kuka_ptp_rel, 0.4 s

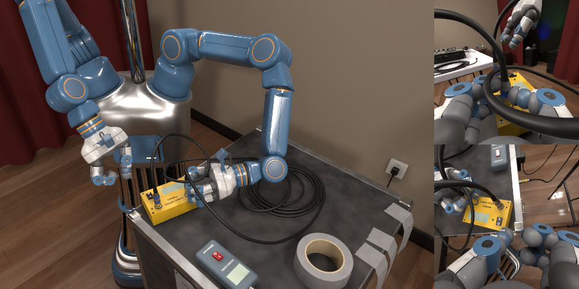R joints -31 38 -16 108 49 19 27, 511 55 124, 31 50 -81, 61 -76 -23, 6, tips 0 -1 115, 15 28 95, -15 28 95. L joints 49 60 24 85 43 72 -51, 507 206 70, 21 -98 -6, -98 -21 -4, 6, tips 0 13 104, 16 -16 108, -14 -15 108. Torso joints 230. Camera 1083 259 656, -79 2 -62, 3 100 0

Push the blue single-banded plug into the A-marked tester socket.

R: PTP_REL {A1 -0.44, A2 0.75, A3 -0.16, A4 -0.56, A5 0.01, A6 0.23, A7 0.67}
L: PTP_REL {A1 0.12, A2 -0.41, A3 0.09, A4 0.40, A5 0.07, A6 0.00, A7 0.04}
L: GRIP(0.4)
